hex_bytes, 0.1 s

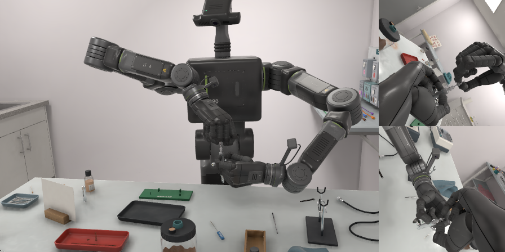R 75 294 927, 4 100 0, 70 -3 -71, 7, tips 17 31 107, 18 62 108, 7 43 72, -10 39 63, -22 40 56. L 69 325 939, -70 -21 68, 70 -2 72, 0, tips 18 -36 106, 19 -55 108, 7 -45 62, -11 -43 55, -23 -42 51. Base. Camera 502, -1 24 97, 100 4 0

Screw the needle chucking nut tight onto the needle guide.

8048078017FA813665ED4800800800800800800800800800800800800800800800800800800800800800FFF800800800800800800800800800800800800800800800800800800
